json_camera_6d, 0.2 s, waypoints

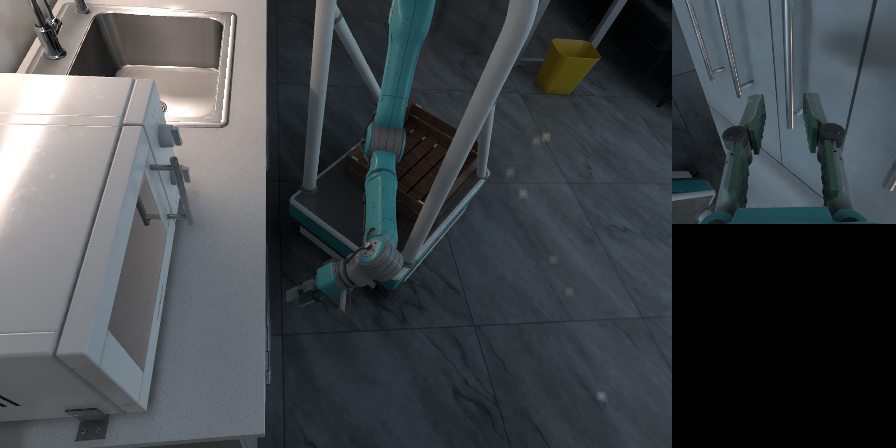R -87 171 989, -78 42 46, -62 -41 -67, 32. Camera 1629, 11 -59 -80
{"arm": {"position": [-0.087, 0.171, 0.989], "rotation": [0.094, 0.808, -0.581, -0.622, -0.408, -0.668], "gripper": 0.032}}

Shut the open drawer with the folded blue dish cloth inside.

{"arm": {"position": [-0.056, 0.157, 0.974], "rotation": [0.092, 0.809, -0.580, -0.622, -0.409, -0.668], "gripper": 0.068}}
